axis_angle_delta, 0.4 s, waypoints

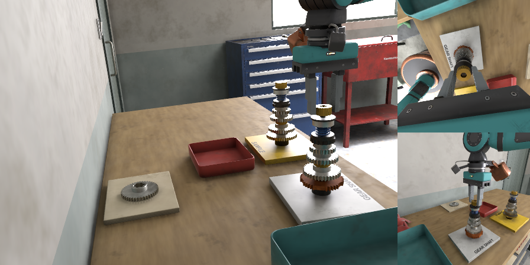R 459 450 205, 0 0 -100, 95 32 0, 38. Camera 554 1173 402, 21 -93 -32, -98 -19 -8

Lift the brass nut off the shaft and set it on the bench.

position: 0.0 0.1 0.1; rotation: 0.00 0.00 1.00 47.1; gripper: 0.0
